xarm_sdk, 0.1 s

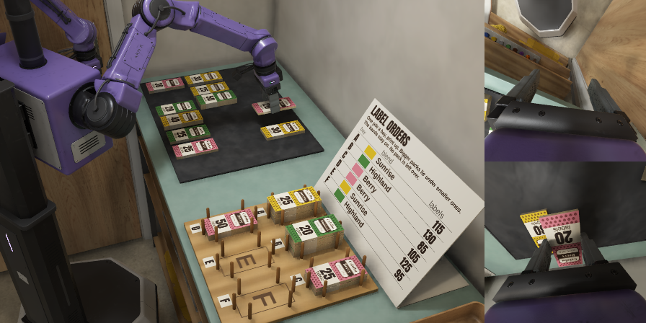R 578 -395 941, 15 -10 -98, 57 82 0, 57. L 310 131 934, 0 0 -100, 26 97 0, 94. Base. Camera -640 -1158 1831, 64 46 -62, 58 -81 0
right.set_servo_cartesian([578.3, -395.0, 941.2, 179.9, 10.3, 145.3])
right.set_gripper_position(513)
left.set_servo_cartesian([310.2, 130.7, 934.2, -179.9, -0.2, 165.2])
left.set_gripper_position(850)
base.move(0.0, 0.0, 0.0)

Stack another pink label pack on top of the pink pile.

right.set_servo_cartesian([525.2, -435.7, 966.0, 180.0, 10.1, 145.2])
right.set_gripper_position(423)
left.set_servo_cartesian([310.0, 130.3, 934.6, -179.9, -0.1, 165.2])
